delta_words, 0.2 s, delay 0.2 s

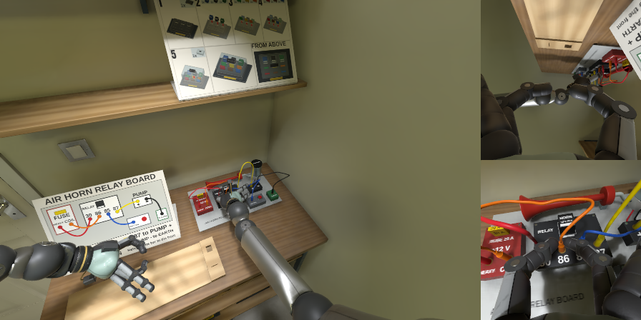R -64 715 601, -25 53 81, 95 0 30, 6, tips 0 -12 145, 23 102 129, 0 11 147, -23 103 129. L -282 604 264, 67 67 33, -43 -1 90, 21, tips 0 20 129, 23 -103 129, 0 -19 130, -23 -103 129. Base. Camera 791, 0 64 77, 100 0 0

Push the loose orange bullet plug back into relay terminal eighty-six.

R right 1 down 3 close 2t500500500i500500500m500499499r500500499 L close 1t500500500i500500500m500500501r500500500 B500500500
